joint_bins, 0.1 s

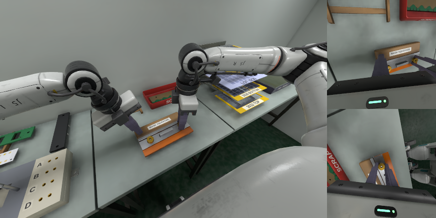R joints 102 57 -94 124 -81 92 1, 369 -226 46, 0 0 -100, -91 43 0, 24. L joints 95 18 -89 100 -84 73 -93, 414 -59 44, 2 -31 -95, 8 -95 32, 0. Torso joints 230. Base. Camera 143 -36 403, 65 -32 -69, -44 -90 0

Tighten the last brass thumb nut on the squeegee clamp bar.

132 129 124 128 129 126 172 41 128 128 128 128 128 128 128 0 127 128 128 128
